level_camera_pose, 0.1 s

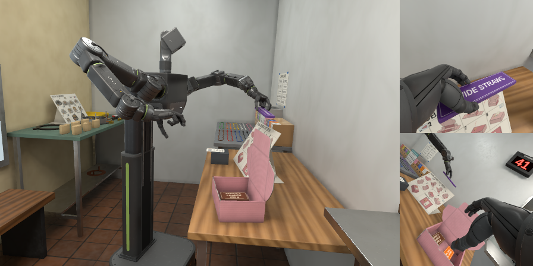R -91 186 1037, 52 82 25, 74 -57 35, 67, tips 13 -1 105, 20 79 105, 5 79 106, -9 34 55, -18 33 50. L 355 133 1505, -2 83 -56, -100 0 3, 43, tips 13 -10 105, 20 -64 105, 5 -67 106, -9 -36 47, -19 -35 43. Base. Camera 503, 1 19 98, 100 -4 0
R477546509552582525574443535067t500500500i500500500m500500500r500500500l500500500 L589533626498583444400500503043t500500500i500500500m500500500r500500500l500500500 B500500500

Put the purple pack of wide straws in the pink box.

Rm500499500r500501500 L589533626498583444400500503028t500488499i499502500m500510498 B490439531
